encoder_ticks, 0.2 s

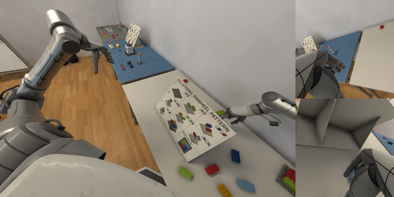R joints 56 60 -65 81 118 -64 -75, 635 -315 71, 0 0 -100, -6 100 0, 31, tips 13 18 134, 16 83 135, 7 47 80, -11 44 71. L joints 13 70 20 133 71 -99 38, 494 458 366, 0 0 -100, -100 0 0, 104, tips 9 10 133, 25 -112 135, 7 -113 135, -11 -113 131. Torso joints 729. Base. Camera 127 32 665, 61 27 -75, 40 -91 0
2688,2735,1313,2969,3386,1320,1195,31,13,18,134,16,83,135,7,47,80,-11,44,71,2194,2844,2272,3566,2853,922,2476,104,9,10,133,25,-112,135,7,-113,135,-11,-113,131,729,0,0,2048

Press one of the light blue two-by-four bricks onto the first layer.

2727,2647,1314,2895,3362,1278,1174,31,13,18,134,16,83,135,7,47,80,-11,44,71,2193,2844,2273,3566,2854,922,2475,104,9,10,133,25,-112,135,7,-113,135,-11,-113,131,729,0,0,2048
